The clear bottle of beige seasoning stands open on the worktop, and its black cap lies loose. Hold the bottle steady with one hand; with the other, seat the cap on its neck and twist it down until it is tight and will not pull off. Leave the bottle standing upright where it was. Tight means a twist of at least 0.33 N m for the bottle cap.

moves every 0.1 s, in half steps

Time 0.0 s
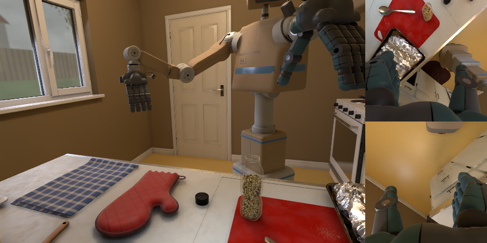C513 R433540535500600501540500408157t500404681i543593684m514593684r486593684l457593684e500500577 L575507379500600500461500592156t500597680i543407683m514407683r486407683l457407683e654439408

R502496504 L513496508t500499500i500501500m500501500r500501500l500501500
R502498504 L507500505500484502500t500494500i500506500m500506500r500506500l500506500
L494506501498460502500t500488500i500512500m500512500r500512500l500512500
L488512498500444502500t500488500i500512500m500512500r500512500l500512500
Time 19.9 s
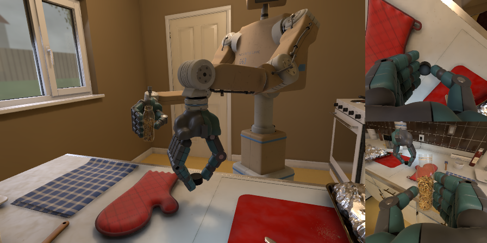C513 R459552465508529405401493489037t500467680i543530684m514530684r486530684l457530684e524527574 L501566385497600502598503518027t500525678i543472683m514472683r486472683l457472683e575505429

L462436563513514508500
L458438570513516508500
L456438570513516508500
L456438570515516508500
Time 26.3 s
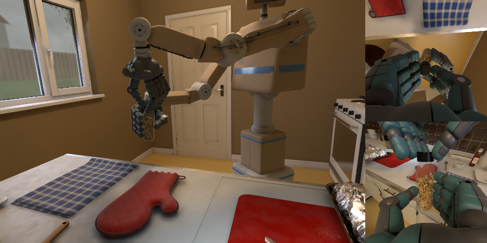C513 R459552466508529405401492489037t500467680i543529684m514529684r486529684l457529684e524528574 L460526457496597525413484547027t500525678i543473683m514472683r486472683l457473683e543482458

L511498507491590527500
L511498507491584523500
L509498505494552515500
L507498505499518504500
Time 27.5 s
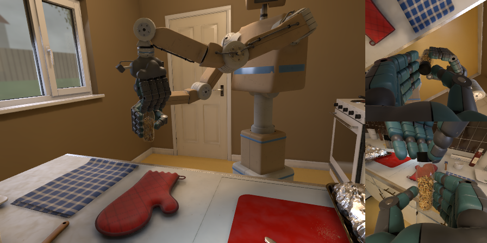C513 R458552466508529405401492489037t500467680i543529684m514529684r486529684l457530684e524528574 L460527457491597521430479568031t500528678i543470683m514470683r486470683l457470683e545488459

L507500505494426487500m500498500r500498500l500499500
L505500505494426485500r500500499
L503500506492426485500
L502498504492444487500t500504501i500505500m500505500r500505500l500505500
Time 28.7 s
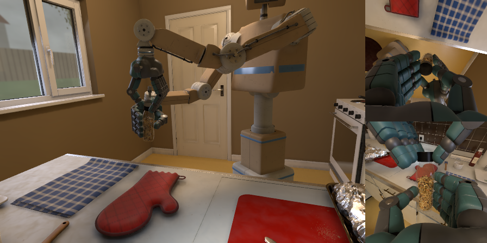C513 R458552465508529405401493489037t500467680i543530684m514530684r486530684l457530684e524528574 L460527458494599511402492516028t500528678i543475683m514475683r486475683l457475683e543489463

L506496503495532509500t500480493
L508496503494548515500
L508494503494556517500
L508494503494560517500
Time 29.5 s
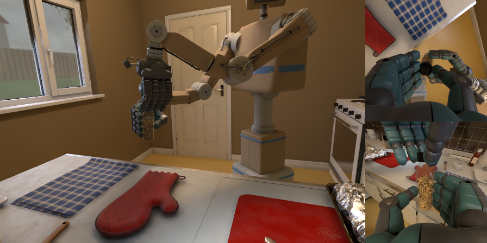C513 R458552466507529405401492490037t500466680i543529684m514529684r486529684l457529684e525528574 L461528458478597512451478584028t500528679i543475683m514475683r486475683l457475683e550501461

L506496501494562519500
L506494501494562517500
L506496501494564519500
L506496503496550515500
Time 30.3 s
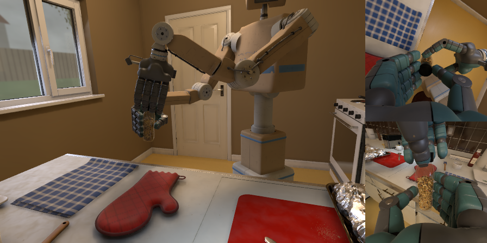C513 R458552465507529405401491491037t500466681i543529683m514529683r486529683l457529683e525528574 L462528458472594520501479598027t500528679i543475683m514475683r486475683l457475683e554505457

hold
hold
L504496503501484494500
L504494503503470490500
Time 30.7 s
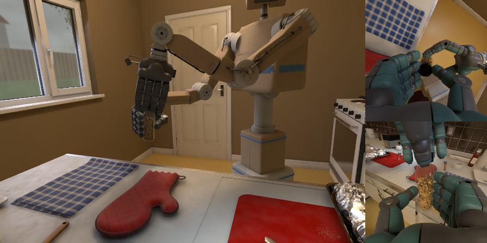C513 R459552465507529405401491490037t500466681i543529683m514529683r486529683l457529683e525528574 L462528458473594519491478597027t500528679i543475683m514475683r486475683l457475683e554505458

L504490503503478494500
L504488501502492498500
hold
hold
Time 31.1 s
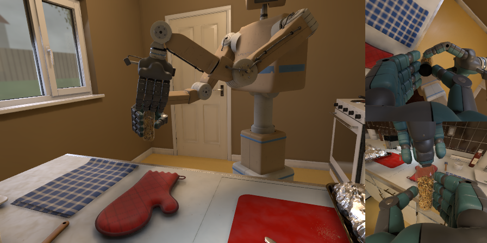C513 R459552465508529405401492489037t500466680i543529684m514529684r486529684l457529684e524528574 L462527458473595518485478596027t500528679i543475683m514475683r486475683l457475683e553504458

hold
Ri500490497m500490497r500490497l500490497
Rt500521493i500493498m500493498r500493498l500493498
Rt500507497i500501499m500501499r500501499l500501499
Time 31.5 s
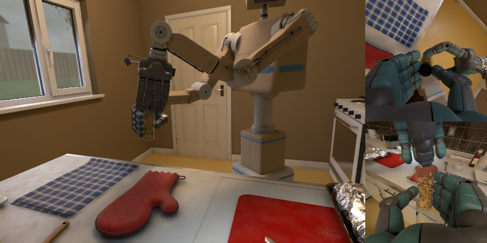C513 R459552465508529405401492489038t500466680i543530684m514530684r486530684l457530684e524528574 L462527458473595518485478596027t500528679i543475683m514475683r486475683l457475683e553504458

Rt500496500i500507500m500507500r500507500l500507500
Rt500493500i500507500m500507500r500507500l500507500
Rt500492500i500506500m500506500r500507500l500507500
Rt500494500i500503500m500503500r500503500l500504500
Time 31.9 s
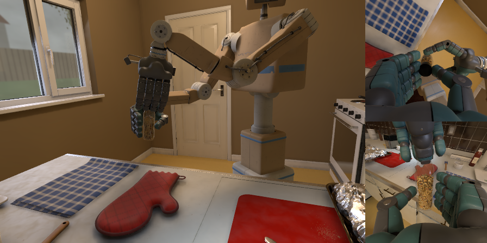C513 R458552466508529405401492489051t500461680i543537684m514537684r486537684l457537684e524528574 L462527458473595518485478596027t500528679i543475683m514475683r486475683l457475683e553504458

Rt500497500l500501500
R504494503t500498500i500501500m500501500r500501500l500501500 L504496500
R504490520t500493500i500507500m500507500r500507500l500507500 L508496485500498500500
R503484540t500488500i500512500m500512500r500512500l500512500 L516496466498496500500
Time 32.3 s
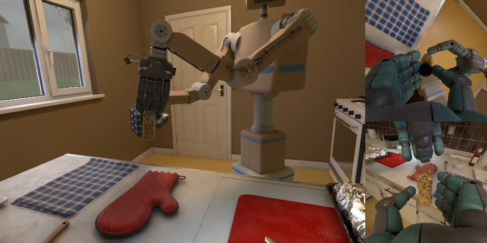C513 R458551468508530405401493489059t500457680i543541684m514541684r486541684l457541684e525528575 L463527455473595517484478596027t500528678i543475683m514475683r486475683l457475683e553504457

R499478557t500487500i500512500m500512500r500512500l500512500 L532498450498490500500
R498474567 L549498439500484502500
R500476564 L562500428500480504500
R501480554t500497500 L565502423501478506500
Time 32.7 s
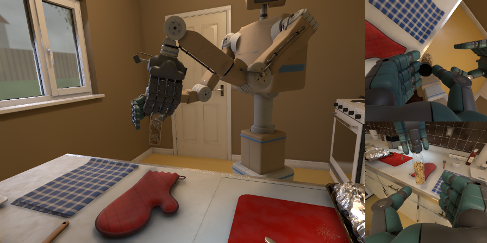C513 R457547482508530405401492490078t500447680i543551684m514551684r486551684l457551684e526532585 L473527440469594513472478594027t500528678i543475683m514475683r486475683l457475683e562509448

R502486532 L565502421500478504500
R503492512 L565502421500478500500
L565500421498478498500
L563502422498478496500
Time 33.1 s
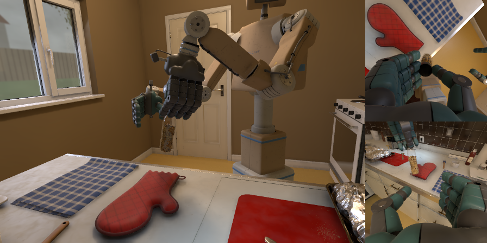C513 R457546484508529405401493490079t500446680i543551684m514551684r486551684l457551684e526532588 L487529423467594507457478588027t500528678i543475683m514475683r486475683l457475683e576512435

L563502424497476494500
L563500426497476492500
L563500426495478493500
L563502426495478491500
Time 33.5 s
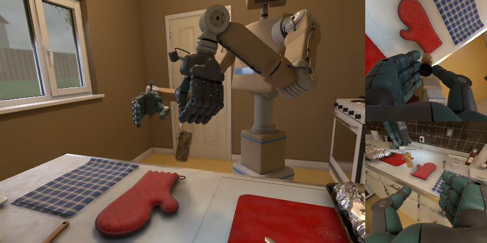C513 R457546484508529405401493489079t500446680i543551684m514551684r486551684l457551684e525532588 L501530405471596499441483579027t500528678i543475683m514475683r486475683l457475683e588511425

L563504424495478489500
L563504426495478489500
L561502426495478489500
L563504426494478487500
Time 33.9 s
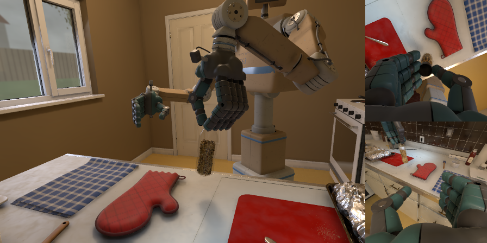C513 R457546484508529405401493489079t500446680i543551684m514551684r486551684l457551684e525532588 L515532387480598492427491568027t500528678i543475683m514475683r486475683l457475683e597506417

L563504426492478487500
L561504426492478487500m500509498r500510498
L558504430492478487500
L552506435492480487500
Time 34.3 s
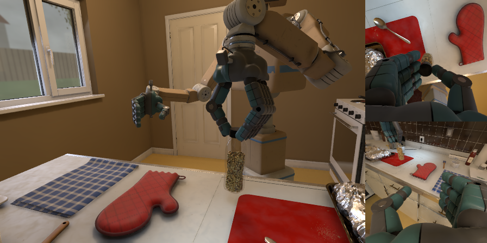C513 R457546484508529405401493489079t500446680i543551684m514551684r486551684l457551684e525532588 L528534370492599485416502555027t500528678i543475683m514475683r486475683l457475683e603502413

L540514453493486489500
L525524475493492493500
L513530492496496497500
L504530501498498498500
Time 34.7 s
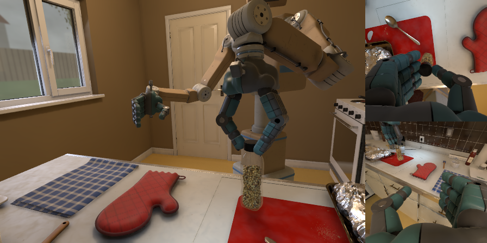C513 R457546484508529405401493489079t500446680i543551684m514551684r486551684l457551684e525532589 L532541364498598482414507550027t500528678i543475683m514475683r486475683l457475683e604502413

L500524504
L500518504
L502514504
L502512504
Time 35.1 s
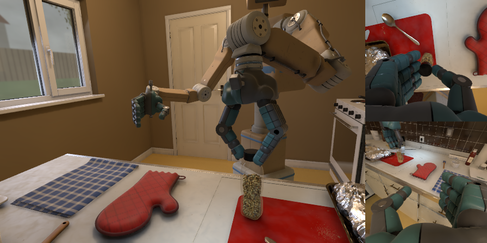C513 R457546484508529405401493489079t500446680i543551684m514551684r486551684l457551684e525532589 L532546364498598482414508550027t500528678i543475683m514475683r486475683l457475683e604505414

L502506504
hold
hold
hold
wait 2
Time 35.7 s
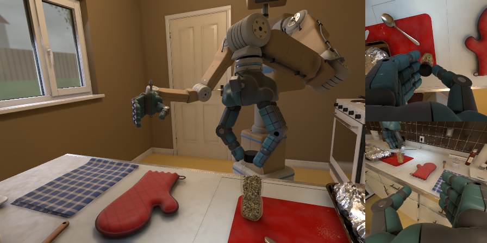C513 R457546484508529405401493489079t500446680i543551684m514551684r486551684l457551684e525532588 L532546364498598481414508550027t500527678i543475683m514475683r486475683l457475683e604506415

R499498504
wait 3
Lt500489497i500505499m500505499r500506498l500505499
Lt500498500i500501500m500501500r500501500l500501500
Lt500501500i500499500m500499500r500499500l500499500
Lt500501500i500499500m500499500r500499500l500499500
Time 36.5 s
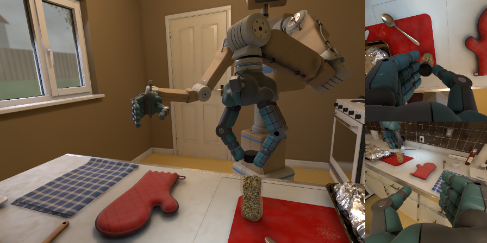C513 R457546485508529405401493489079t500446680i543551684m514551684r486551684l457551684e525532588 L532546364498598481414508550030t500529679i543473683m514473683r486473683l457473683e604506415

Lt500502500i500498500m500498500r500498500l500498500
Lt500502500i500498500m500497500r500498500l500498500
Lt500503500i500497500r500497500l500498500
Lm500497500
Lt500501500m500499500
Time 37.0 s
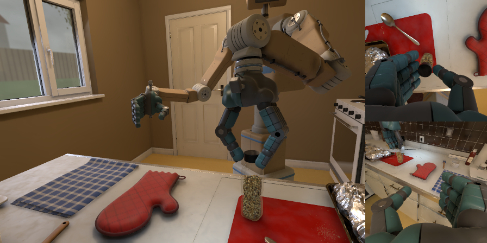C513 R457546484508529405401493489079t500446680i543551684m514551684r486551684l457551684e525532588 L532547364498598482414508550036t500532679i543470683m514470683r486470683l457470683e604506415

Lt500499500
L502486504t500502500i500496500m500496500r500496500l500496500
L502468504t500510501i500490500m500490500r500490500l500490500
L502450504t500516501i500485500m500485500r500485500l500485500
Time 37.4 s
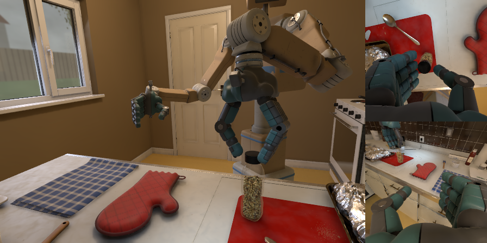C513 R457546484508529405401493489079t500446680i543551684m514551684r486551684l457551684e525532589 L532543364498598482414508550046t500536679i543464684m514464684r486464684l457464684e604505414

L503440506t500515501i500487500m500487500r500487500l500487500
L512438515500500504500t500511501i500492500m500492500r500492500l500492500
L527448537501500510500
L545462557500500514500
